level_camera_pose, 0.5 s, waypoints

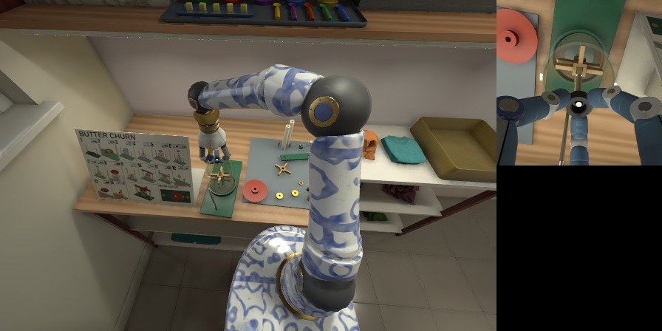R -115 538 417, 0 100 -1, -90 1 44, 19, tips 0 -18 145, 15 8 145, -15 9 145. Base. Camera 738, 0 81 58, 100 0 0
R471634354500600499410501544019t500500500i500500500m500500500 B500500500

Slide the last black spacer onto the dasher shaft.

R471646354502600498410502544004t500505498i492496496m508495496
